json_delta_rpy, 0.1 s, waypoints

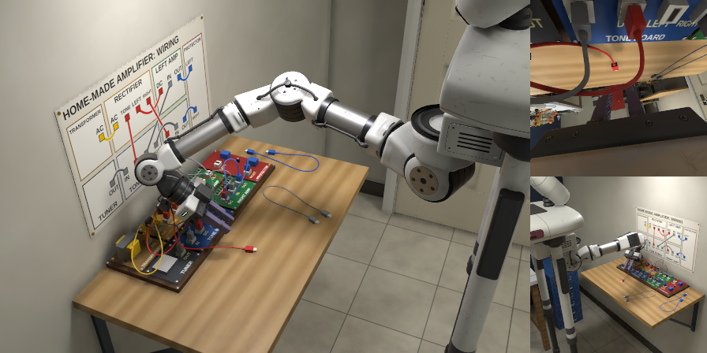R 687 76 82, -71 -23 -67, 30 -95 1, 25. Base. Camera 150 935 959, 36 -72 -59, -90 -43 -3

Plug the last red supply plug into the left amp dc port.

{"arm": {"position": {"x": -3.0, "y": 1.6, "z": -24.4}, "rotation": {"roll": -0.5, "pitch": 1.5, "yaw": -1.0}}, "base": {"forward": 0.3, "left": 0.1, "turn_left": 0.0}}
